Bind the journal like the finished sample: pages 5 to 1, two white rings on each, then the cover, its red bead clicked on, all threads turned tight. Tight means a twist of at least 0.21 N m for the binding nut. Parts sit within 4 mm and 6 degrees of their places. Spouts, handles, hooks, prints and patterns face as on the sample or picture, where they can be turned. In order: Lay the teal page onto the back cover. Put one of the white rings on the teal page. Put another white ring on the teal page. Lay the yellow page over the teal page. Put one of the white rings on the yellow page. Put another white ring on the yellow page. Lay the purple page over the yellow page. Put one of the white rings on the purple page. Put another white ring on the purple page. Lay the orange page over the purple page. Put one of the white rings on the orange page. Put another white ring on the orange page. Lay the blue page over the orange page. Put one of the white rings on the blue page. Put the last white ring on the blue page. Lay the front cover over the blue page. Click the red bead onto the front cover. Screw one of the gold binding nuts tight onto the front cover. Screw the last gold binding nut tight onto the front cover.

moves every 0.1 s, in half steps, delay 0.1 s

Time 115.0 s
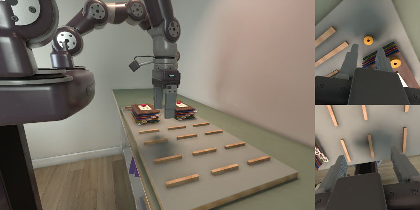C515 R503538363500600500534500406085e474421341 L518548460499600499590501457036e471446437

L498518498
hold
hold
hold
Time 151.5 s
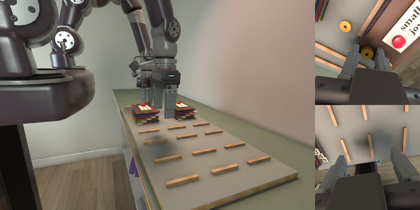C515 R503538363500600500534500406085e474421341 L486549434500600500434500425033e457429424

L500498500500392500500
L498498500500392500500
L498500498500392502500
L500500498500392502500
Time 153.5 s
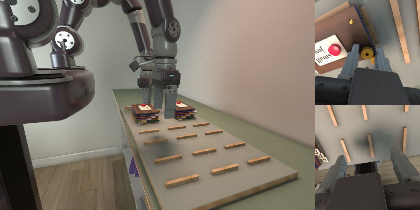C515 R503538363500600500534500406085e474421341 L486549434500600499525500597033e457429424

L498498500502500500467
hold
L500498498500500500500
hold
L500498498500508500500
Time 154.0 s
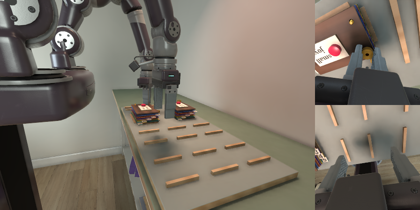C515 R503538363500600500534500406085e474421341 L486549434500600500525500597022e457429424

L498498498500544500500
L498498500500584500500
L498498500500604500500
L498498498500608500500
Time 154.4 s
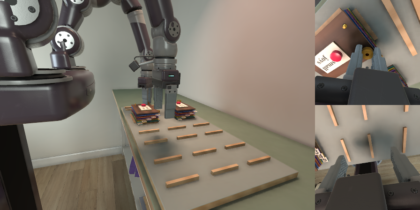C515 R503538363500600500534500406085e474421341 L486549434500600500555500584022e457429424

L498498498500608500500
L498498498500606500500
L498498498500606500500
L498498498500608500500
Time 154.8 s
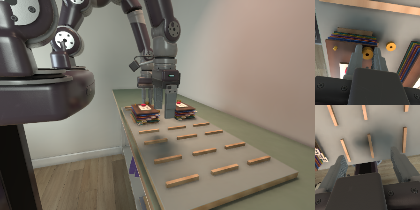C515 R503538363500600500534500406085e474421341 L486549434500600500598500519022e457429424

L498498500500608500500
L498498500500608500500
L498498498500606500500
L498498498500608500500
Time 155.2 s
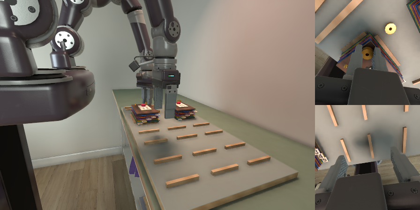C515 R503538362500600500534500406085e474421341 L486549434500600500582500443022e457429424

L500498498500608500500
L500498500500608500500
L498498500500608500500
L498498500500608500500
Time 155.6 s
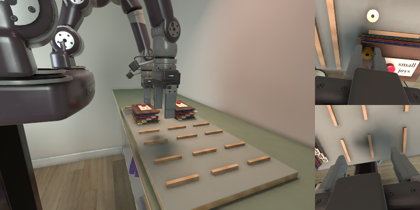C515 R503538363500600500534500406085e474421341 L486549434500600500516500401022e457429424

L498498498500608500500
L498498498500606500500
L498498498500606500500
L498498500500608500500
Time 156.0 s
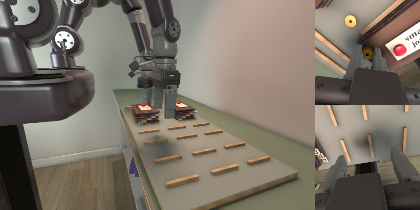C515 R503538363500600500534500406085e474421341 L486549434501600500440500420022e457429424

L498498500500608500500
L498498498500608500500
L498498498500606502500
L498498498500608502500
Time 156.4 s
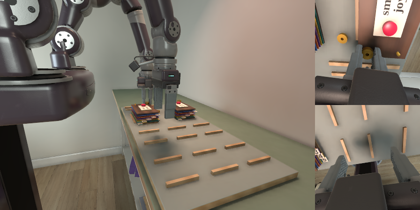C515 R503538363500600500534500406085e474421341 L486549434501600500401501487022e457429424

L500498500500608500500
L498500500500600500500
L498498498500562500500
L498498498500524500500
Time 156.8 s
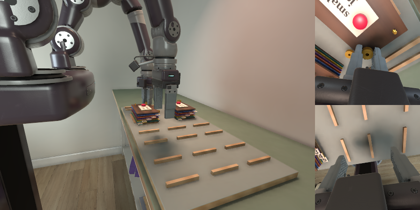C515 R503538363500600500534500406085e474421341 L486549434500600500420500560022e457429424

hold
hold
L498498500500498500511
hold
